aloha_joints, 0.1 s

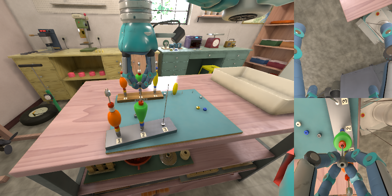R joints 69 48 -62 121 84 -96 -25, 364 -154 227, -1 0 -100, -34 94 0, 14, tips 0 -14 123, 14 0 123, 0 13 123, -14 0 123. L joints 88 60 -59 91 -79 107 -37, 476 258 403, 0 0 -100, 0 -100 0, 126, tips 0 73 123, 73 0 123, 0 -73 123, -73 0 123. Torso joints 589. Base. Head -32 34. Camera 152 -46 341, 70 -43 -57, -52 -85 0
[1.542, 1.047, -1.029, 1.596, -1.373, 1.861, -0.646, 1.00, 0.000, 0.073, 0.123, 0.073, 0.000, 0.123, 0.000, -0.073, 0.123, -0.073, 0.000, 0.123, 1.200, 0.836, -1.085, 2.104, 1.467, -1.677, -0.443, 0.11, 0.000, -0.014, 0.123, 0.014, 0.000, 0.123, 0.000, 0.013, 0.123, -0.014, 0.000, 0.123, 0.589, 0.000, 0.000, 0.000, -0.551, 0.601]

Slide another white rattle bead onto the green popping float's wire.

[1.542, 1.047, -1.029, 1.595, -1.373, 1.862, -0.646, 1.00, 0.000, 0.073, 0.123, 0.073, 0.000, 0.123, 0.000, -0.073, 0.123, -0.073, 0.000, 0.123, 1.173, 0.830, -1.106, 2.100, 1.428, -1.657, -0.449, 0.09, 0.000, -0.013, 0.122, 0.012, 0.000, 0.122, 0.000, 0.011, 0.123, -0.013, 0.000, 0.122, 0.589, 0.000, 0.000, 0.000, -0.549, 0.601]
